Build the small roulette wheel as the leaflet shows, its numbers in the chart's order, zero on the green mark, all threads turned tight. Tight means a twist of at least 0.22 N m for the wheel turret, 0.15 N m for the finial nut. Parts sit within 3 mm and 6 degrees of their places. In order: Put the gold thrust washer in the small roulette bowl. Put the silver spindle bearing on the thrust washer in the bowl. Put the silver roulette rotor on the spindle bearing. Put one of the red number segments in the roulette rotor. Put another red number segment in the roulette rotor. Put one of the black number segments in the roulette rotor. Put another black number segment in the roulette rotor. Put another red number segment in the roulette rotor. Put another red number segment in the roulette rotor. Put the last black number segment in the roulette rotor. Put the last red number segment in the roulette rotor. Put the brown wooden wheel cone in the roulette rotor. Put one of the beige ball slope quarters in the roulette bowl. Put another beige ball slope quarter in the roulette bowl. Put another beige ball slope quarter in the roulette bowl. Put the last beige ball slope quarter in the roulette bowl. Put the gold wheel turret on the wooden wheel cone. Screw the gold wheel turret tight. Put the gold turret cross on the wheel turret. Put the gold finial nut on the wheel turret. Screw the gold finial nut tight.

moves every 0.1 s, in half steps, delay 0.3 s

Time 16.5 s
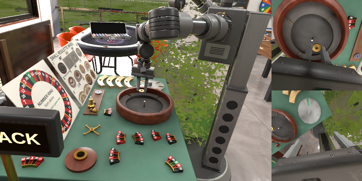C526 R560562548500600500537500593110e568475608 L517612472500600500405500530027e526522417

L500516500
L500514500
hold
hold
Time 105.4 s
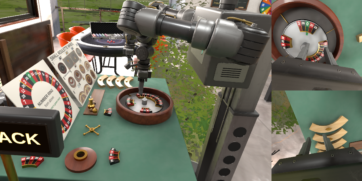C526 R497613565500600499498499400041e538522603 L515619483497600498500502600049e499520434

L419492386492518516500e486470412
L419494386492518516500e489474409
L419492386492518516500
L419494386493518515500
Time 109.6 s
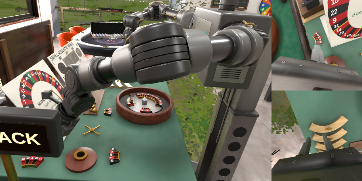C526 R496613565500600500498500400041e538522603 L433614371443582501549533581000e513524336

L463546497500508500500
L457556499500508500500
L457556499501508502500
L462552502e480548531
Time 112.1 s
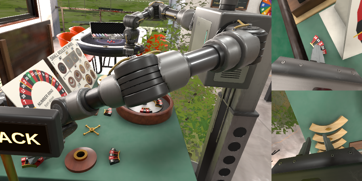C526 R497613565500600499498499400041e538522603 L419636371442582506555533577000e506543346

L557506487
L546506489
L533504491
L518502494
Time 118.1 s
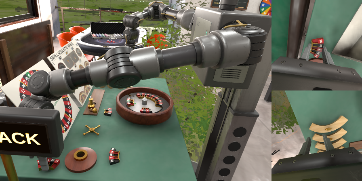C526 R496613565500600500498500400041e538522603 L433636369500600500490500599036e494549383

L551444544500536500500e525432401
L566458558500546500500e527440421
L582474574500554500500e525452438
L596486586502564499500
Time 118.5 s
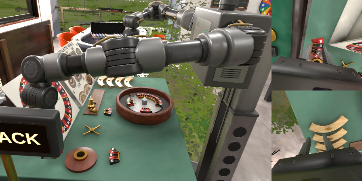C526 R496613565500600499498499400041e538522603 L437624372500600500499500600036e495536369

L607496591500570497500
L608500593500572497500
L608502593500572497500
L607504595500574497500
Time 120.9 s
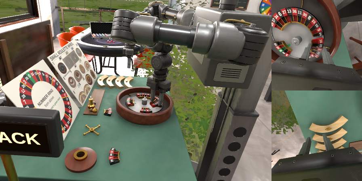C526 R496613565500600500498500400041e538522603 L534622459500600500573500432036e495527421

L503508498
L505516497
L505520497
L503520498
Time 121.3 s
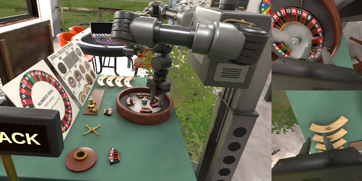C526 R496613565500600499498499400041e538522603 L534623459500600500573500432036e495527421

L503516498
L500512500
L497508502
L497506502
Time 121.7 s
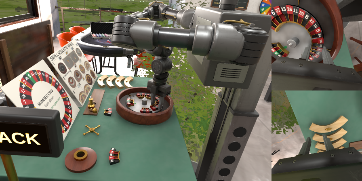C526 R496613565500600499498499400041e538522603 L535626458500600500573500432036e495531422

L498506501
L500504500
L502504499
hold
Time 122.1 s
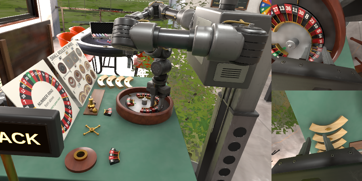C526 R496613565500600499498499400041e538522603 L535628458500600500573500432036e495533422

L502502499
hold
hold
hold
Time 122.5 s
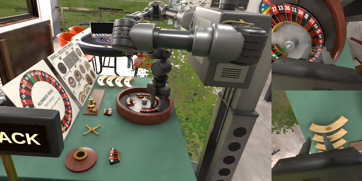C526 R496613565500600499498499400041e538522603 L535629458500600500573500432036e495534422

L500500500500500500513
hold
hold
hold
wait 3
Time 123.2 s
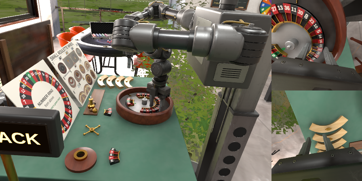C526 R496613565500600499498499400041e538522603 L535629458500600500573500432049e495534422

hold
L499492498
L499482498
L499468498
L498458494
L488456479500494500500
L475460459500488500500
L461474435500480500500
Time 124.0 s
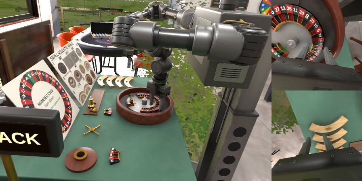C526 R496613565500600499498499400041e538522603 L535626458500600500573500432049e495531421

L450486416500474500500e488474393
L439498401500470500500
L433504393500468500500
L431510387500466500500
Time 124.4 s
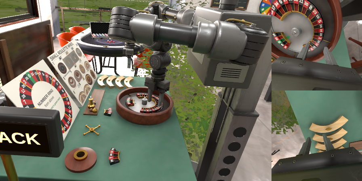C526 R496613565500600499498499400041e538522603 L530618451500600500578500437049e493523411

L431514387500466500500
L431514387500466500500
L431514387500466500500
L431512387498468501500e550502381
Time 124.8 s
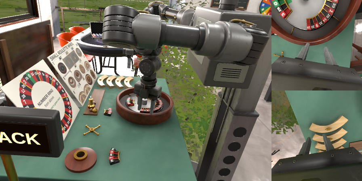C526 R496613565500600499498499400041e538522603 L518619431500600500590500456049e492522383

L434512390498468501500e552500397
L438512399498470501500e547498417
L444510412500472500500
L455508427500478500500
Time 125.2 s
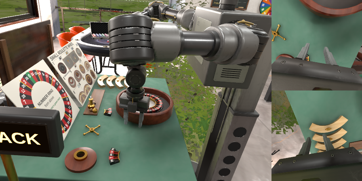C526 R496613565500600499498499400041e538522603 L504622408500600501597500478049e501524355

L467508443500482500500
L478512462498488501500
L487516478
L492516489
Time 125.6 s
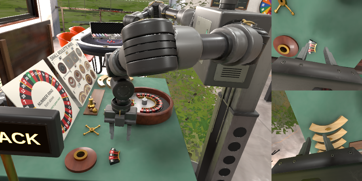C526 R496613565500600500498500400041e538522603 L493624390500600500600500496049e509524340

L496512498500498500500
L500508500
hold
hold
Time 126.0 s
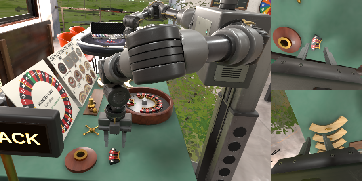C526 R496613565500600500498499400041e538522603 L489626385500600500600500502049e511526337

hold
L499504498
L499512498
L499526496500498500500
L499536496500496500500
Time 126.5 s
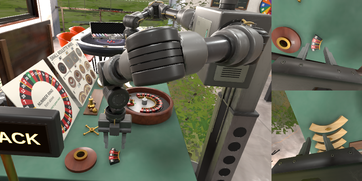C526 R496613565500600500498500400041e538522603 L489627385500600500600500503049e511527338

L499540496
L500534497501498502500
L500524497
L500516500
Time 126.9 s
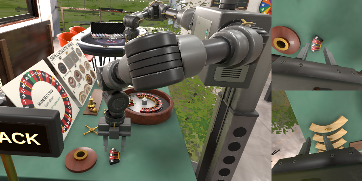C526 R496613565500600500498499400041e538522603 L489632384500600500600500504049e511530338

L500508500
hold
hold
hold
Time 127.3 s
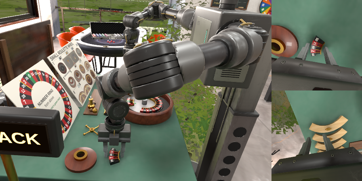C526 R496613565500600500498500400041e538522603 L489637383500600500600500505049e511533338

L500500500500500500460
L500500500500500500460
L500500500500500500460
L500500500500500500490
L500496500500500500490
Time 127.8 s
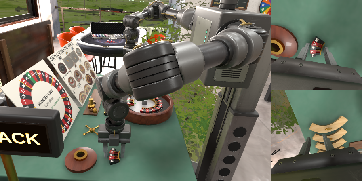C526 R496613565500600500498500400041e538522603 L489638383500600500600500505047e511534338

L501488502500500500490
L502474503500498500500
L503458508
L506444523499492498500
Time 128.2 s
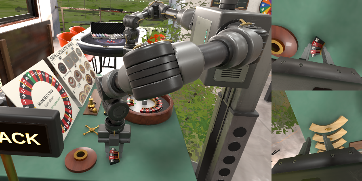C526 R496613565500600500498500400041e538522603 L489637383500600500600500505036e511534338

L511434543499486498500e483458524
L518434570500478500500e471456545
L524442596500472500500
L530458614500466500500
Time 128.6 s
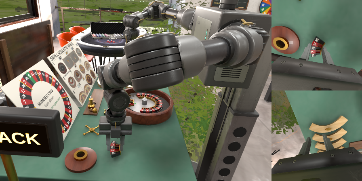C526 R496613565500600500498500400041e538522603 L490629386500600500600500508036e511529338

L531474623500462500500
L533486626500460500500
L535494628502458499500e453500624
L535500628502458499500e461502631
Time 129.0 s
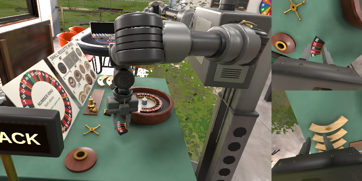C526 R496613565500600500498500400041e538522603 L495618405499600500596501528036e504522350

L533502626502460499500
L530502618500462500500
L529502607500464500500e489500616
L525504590500470500500e497484603
